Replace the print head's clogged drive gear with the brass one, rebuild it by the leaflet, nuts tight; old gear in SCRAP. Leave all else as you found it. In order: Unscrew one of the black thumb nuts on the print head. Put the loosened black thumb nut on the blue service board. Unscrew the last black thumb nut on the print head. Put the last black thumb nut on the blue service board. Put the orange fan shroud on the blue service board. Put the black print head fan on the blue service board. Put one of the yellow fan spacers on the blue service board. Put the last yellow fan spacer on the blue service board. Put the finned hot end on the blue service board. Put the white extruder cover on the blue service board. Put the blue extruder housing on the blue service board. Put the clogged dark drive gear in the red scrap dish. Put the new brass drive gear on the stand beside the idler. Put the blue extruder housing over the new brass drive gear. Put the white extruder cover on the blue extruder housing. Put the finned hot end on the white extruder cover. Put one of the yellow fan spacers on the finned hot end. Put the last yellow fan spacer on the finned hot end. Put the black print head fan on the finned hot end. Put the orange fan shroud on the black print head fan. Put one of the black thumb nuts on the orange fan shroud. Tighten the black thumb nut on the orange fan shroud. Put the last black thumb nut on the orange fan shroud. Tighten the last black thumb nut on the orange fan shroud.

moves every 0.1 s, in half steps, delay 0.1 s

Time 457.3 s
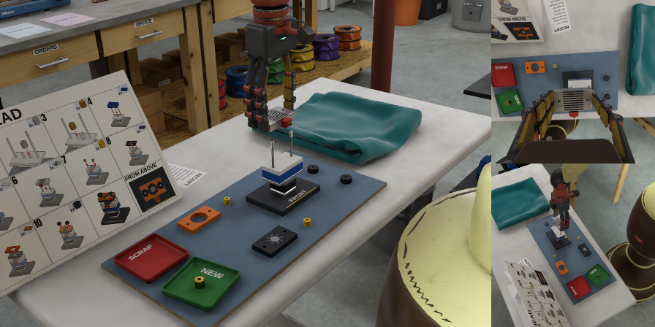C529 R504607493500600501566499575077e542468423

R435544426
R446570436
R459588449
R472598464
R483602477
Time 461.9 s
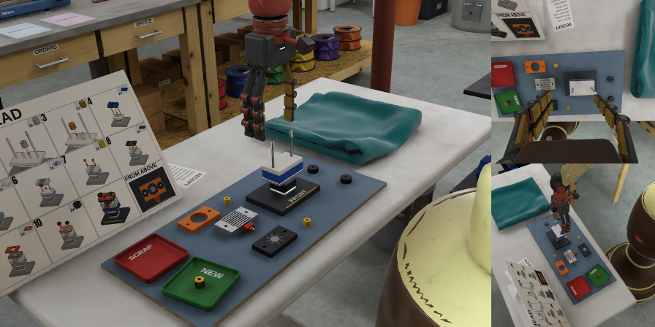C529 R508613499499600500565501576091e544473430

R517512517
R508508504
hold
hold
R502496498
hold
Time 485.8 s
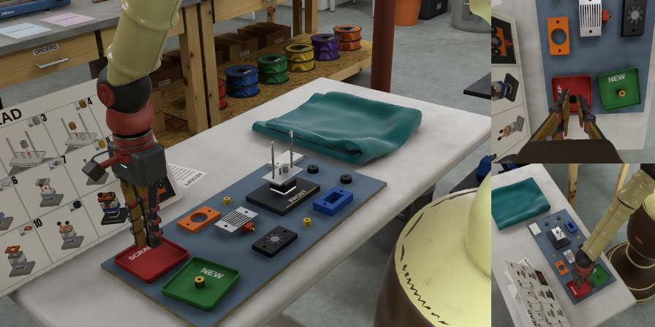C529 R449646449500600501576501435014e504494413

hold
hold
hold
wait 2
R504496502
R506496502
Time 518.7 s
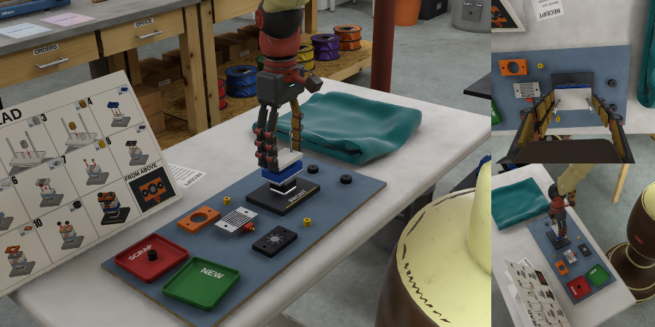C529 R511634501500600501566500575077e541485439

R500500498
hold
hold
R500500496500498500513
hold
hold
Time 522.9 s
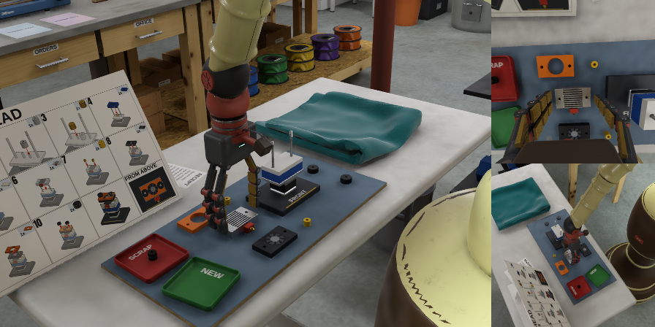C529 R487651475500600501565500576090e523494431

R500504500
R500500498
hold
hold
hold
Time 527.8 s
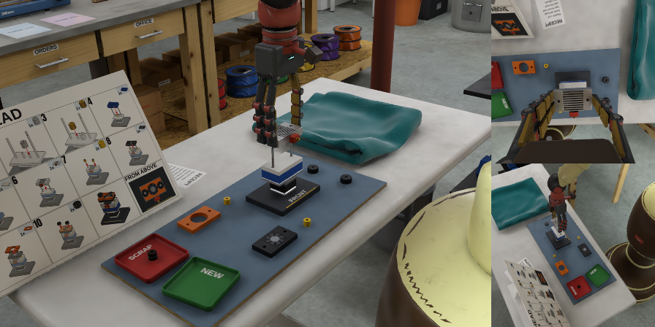C529 R511619501500600500566500575077e544477432

R500508496
R500522498
R500538498
R500544498
R502544496
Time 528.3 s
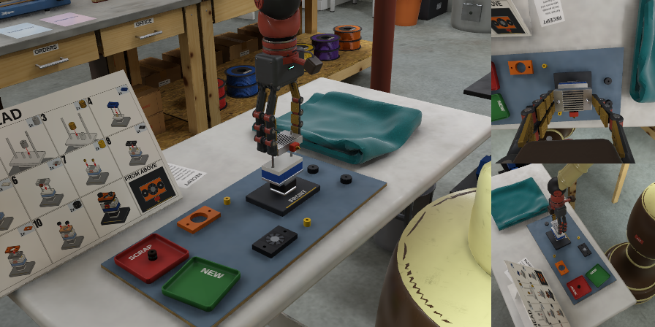C529 R511626501500600500566500575077e543481436

R500534496
R500520498
R500508498
hold
R502500498
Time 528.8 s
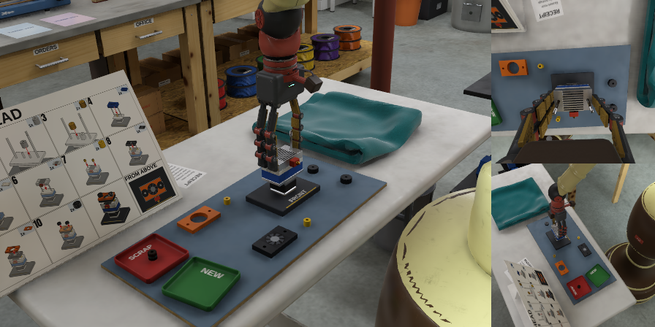C529 R511632501500600501566500575077e542484438

hold
hold
R500496498500500500500
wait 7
R500496498500500500513
hold
hold
hold
hold
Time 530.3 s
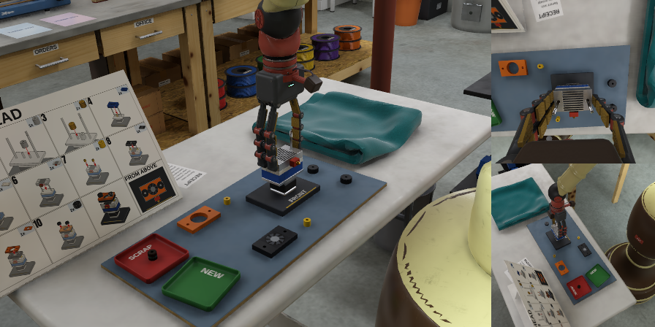C529 R510632502500600501566500575085e542484438

hold
R502494496
R502484496
R500466496
R500440496
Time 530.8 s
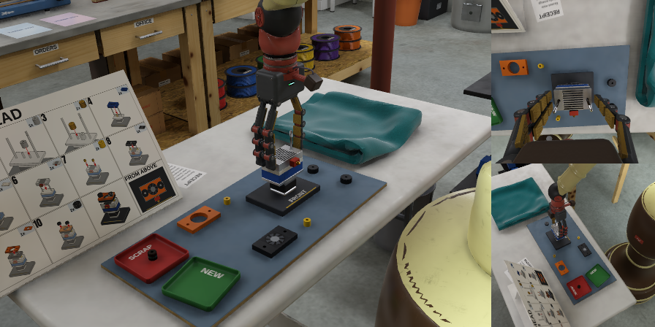C529 R511629501500600501566500575090e542482437

R500424496
R502430496
R500452498
R500476498
hold
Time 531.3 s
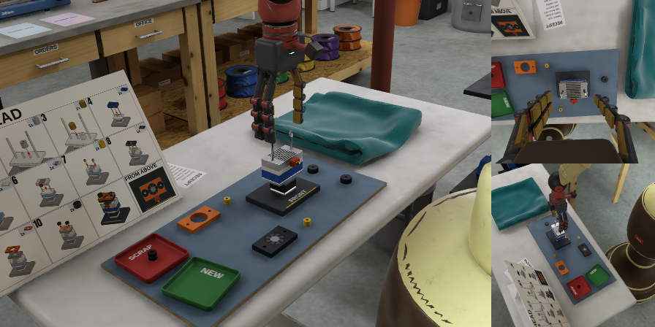C529 R511616501500600501566500575090e545475431

hold
R494486496500500500460
R480474493500500500460
R451474489500500500460
R421488483
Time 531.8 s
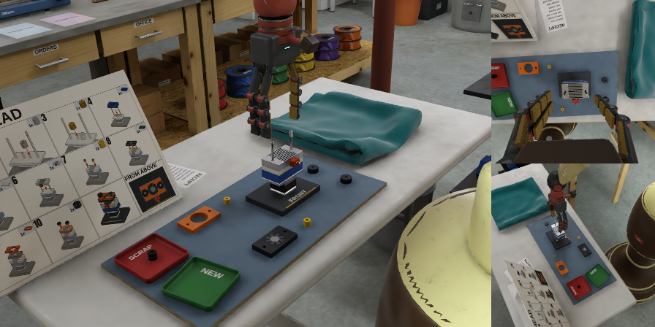C529 R506612500500600501566500575090e543474430

R405514482
R403538480500500502460
R419564485500500502460
R437580488502500502460
R463590490502500502460
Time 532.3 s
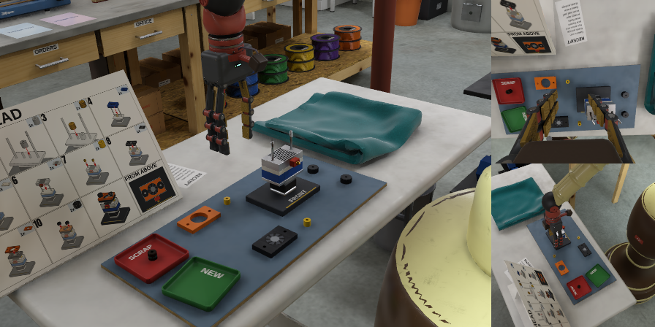C529 R484625497501600500566499575058e529485433

R480588493502500502468
R494580496
R500566498
R502544498
R502524498
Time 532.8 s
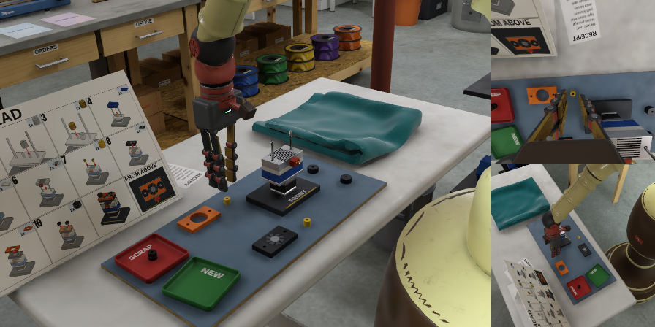C529 R481644496500600500566500575026e523497438

R502508498
R502500498
hold
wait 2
R500506498
R502516496
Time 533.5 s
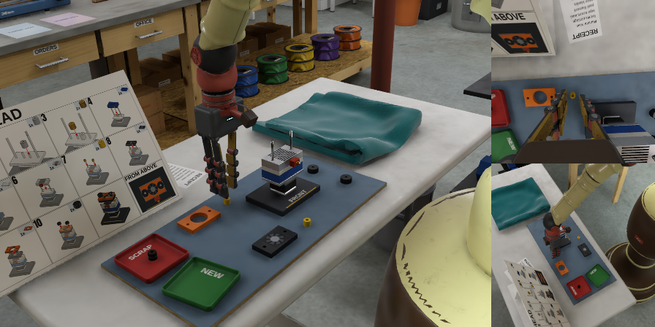C529 R481646496500600501566500575026e523498439

R502526496
R500526498
R500520498
R500508498
hold
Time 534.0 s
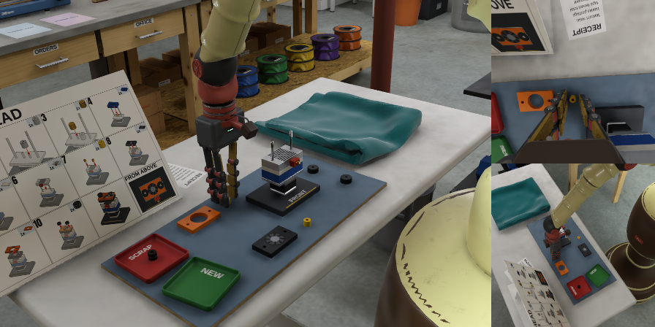C529 R481652496500600501566500575026e522503440

R502498498
hold
hold
R500496498500500500483
hold
hold
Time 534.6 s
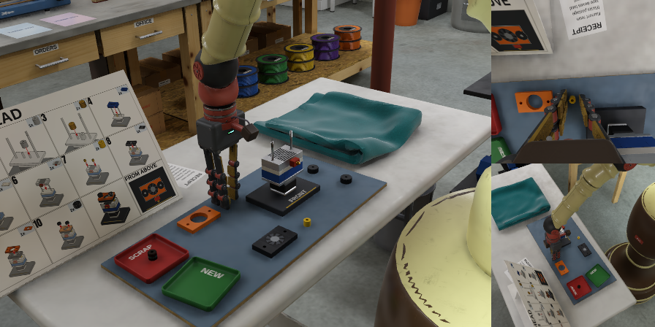C529 R481652496500600501566500575026e522503441

hold
hold
hold
hold
hold
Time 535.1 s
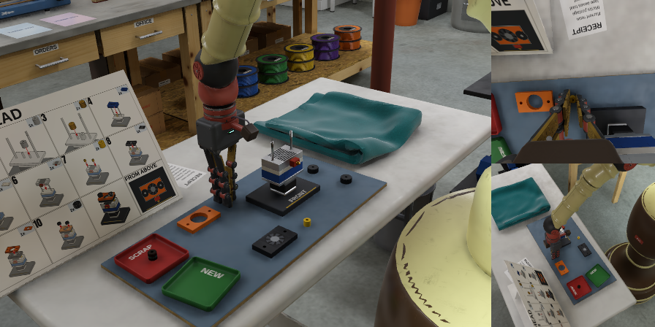C529 R481652496500600501566500575012e522503441

hold
R500496496500500500497
R500494496500500500497
R500486498500500500497
R500476498500500500497
R502460498500500500497
R502446496500500500497
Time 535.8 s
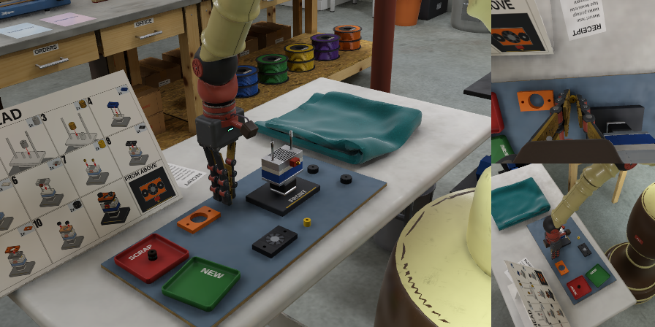C529 R481650496500600500566500575012e523500439

R500436498500500500497
R502432498500500500497
R506420500500500500497
R516406503500500500497
R535402510500500500497
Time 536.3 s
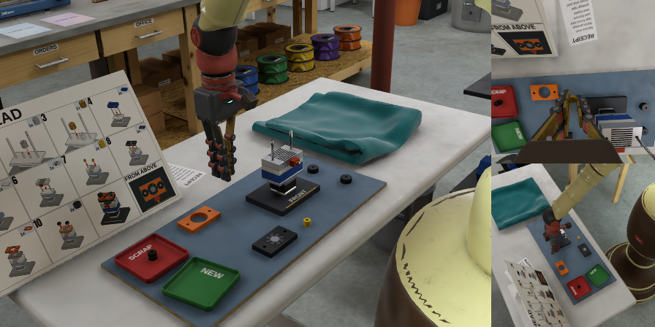C529 R482632496499600501566500575012e528487434

R557406516498500500497
R577422523498500500504
R590442528
R596466528
R592482528
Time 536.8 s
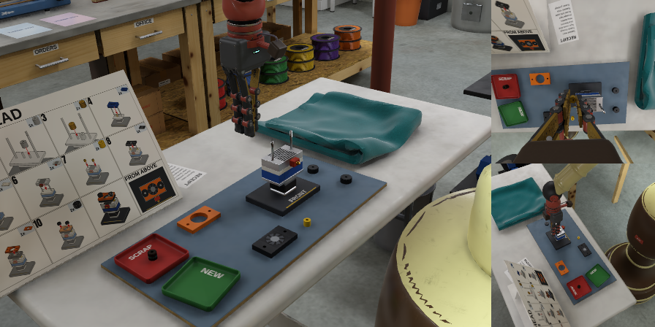C529 R500613502499600500566501575011e542476431

R579500523
R559512518
R535516510
R518514503
hold
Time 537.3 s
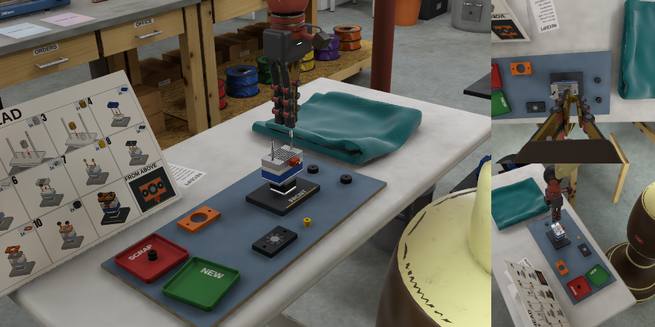C529 R515615507499600500566501575011e547476434

R502500496
hold
hold
R500500498
R500502498
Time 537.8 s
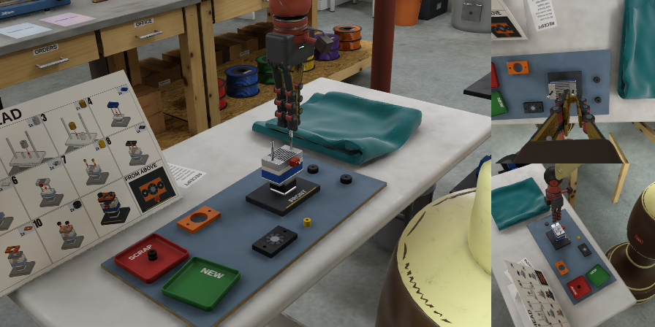C529 R516616507499600500566500575011e547477434

R500504496
R500504496
R500504496
R500504498
hold
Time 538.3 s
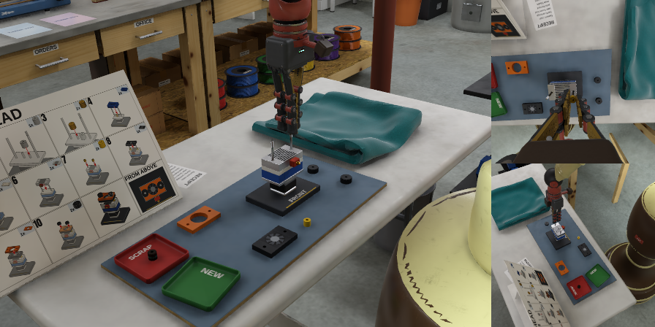C529 R516618507499600500566500575011e547478435

hold
hold
hold
R502512496
R500528498
R500540498
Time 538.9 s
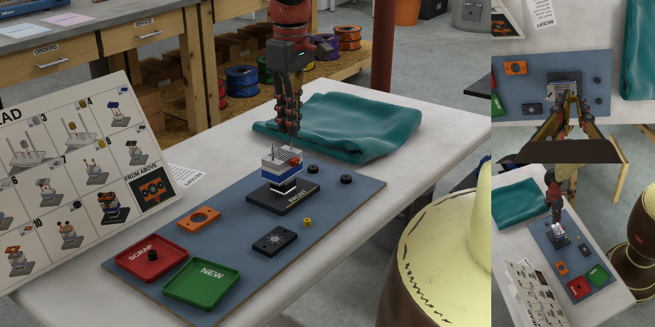C529 R516621507499600500566500575011e546480437

R500538498
R502528496502500500500
R502512496
R500502496
hold
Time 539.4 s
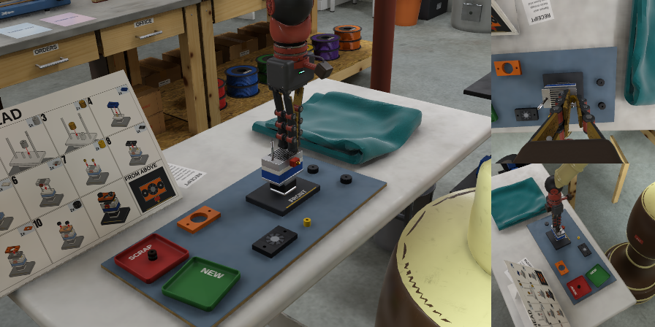C529 R516628507499600501566500575011e545483439

hold
hold
R500498498500500500515
hold
hold
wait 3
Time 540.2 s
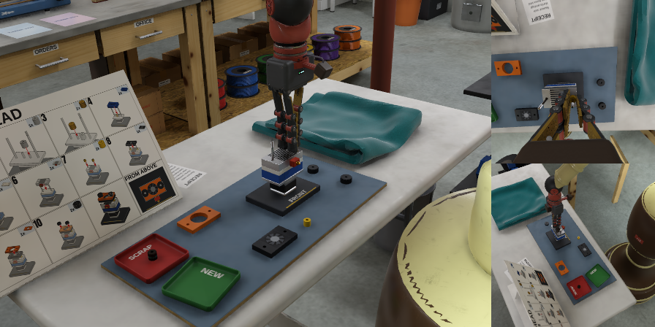C529 R516628507500600500566500575017e545483439

hold
hold
R502488496
R502478498
R500456498
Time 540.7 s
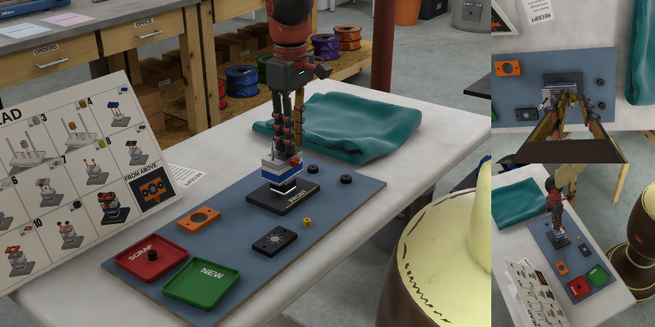C529 R516627507500600501566500575026e546482438

R500430498
R504428474
R510450437
R516488405
R517518395
